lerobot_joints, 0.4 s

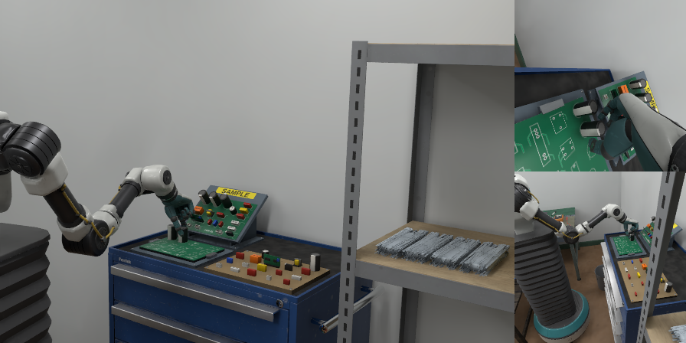R joints 35 -1 81 -9 -73 -20, 625 -264 43, 10 -33 -94, 97 22 3, 24, tips 15 20 124, 15 74 125, 7 44 73, -10 39 64, -21 39 58. Torso joints 452. Base. Camera -1174 -1110 590, 93 31 -18, 32 -95 3
{"j1.pos": 34.5, "j2.pos": -1.2, "j3.pos": 81.2, "j4.pos": -9.1, "j5.pos": -73.3, "j6.pos": -19.9, "grip.pos": 25, "thumb_x.pos": 15.0, "thumb_y.pos": 19.6, "thumb_z.pos": 124.1, "index_x.pos": 15.1, "index_y.pos": 73.8, "index_z.pos": 125.5, "middle_x.pos": 6.7, "middle_y.pos": 43.6, "middle_z.pos": 73.1, "ring_x.pos": -10.0, "ring_y.pos": 39.2, "ring_z.pos": 63.5, "little_x.pos": -21.3, "little_y.pos": 39.0, "little_z.pos": 58.3, "t1.pos": 452.1, "forward.pos": 0.0, "left.pos": 0.0, "turn_left.pos": 0.0}

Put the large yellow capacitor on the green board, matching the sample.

{"j1.pos": 35.5, "j2.pos": -1.1, "j3.pos": 82.8, "j4.pos": -8.8, "j5.pos": -75.8, "j6.pos": -20.6, "grip.pos": 25, "thumb_x.pos": 15.0, "thumb_y.pos": 19.7, "thumb_z.pos": 124.1, "index_x.pos": 15.2, "index_y.pos": 73.4, "index_z.pos": 125.4, "middle_x.pos": 6.7, "middle_y.pos": 43.8, "middle_z.pos": 73.3, "ring_x.pos": -10.0, "ring_y.pos": 40.2, "ring_z.pos": 65.5, "little_x.pos": -20.9, "little_y.pos": 39.0, "little_z.pos": 58.6, "t1.pos": 452.1, "forward.pos": 0.0, "left.pos": -0.1, "turn_left.pos": 0.0}
